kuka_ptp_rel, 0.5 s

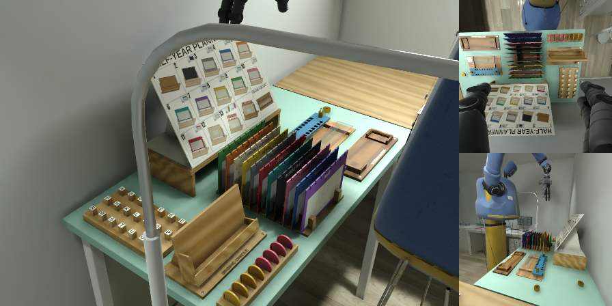R joints 134 27 -108 122 -71 34 94, 586 -46 518, 0 0 -100, 0 100 0, 152, tips 0 -92 177, 15 90 178, -15 90 178. Torso joints 821. Base. Camera -74 764 856, 56 -61 -56, -74 -67 0

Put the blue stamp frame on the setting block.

PTP_REL {A1 -1.60, A2 3.36, A3 -3.20, A4 1.75, A5 0.70, A6 -3.50, A7 -10.90}
GRIP(131.4)
SET_thumb({thumb_x 0.0, thumb_y 15.1, thumb_z -0.1})
SET_index({index_x 0.0, index_y -15.9, index_z -0.1})
SET_middle({middle_x 0.0, middle_y -15.9, middle_z -0.1})
SET_torso({t1 -0.8})
SET_base({forward 0.0, left -0.4, turn_left -0.03})
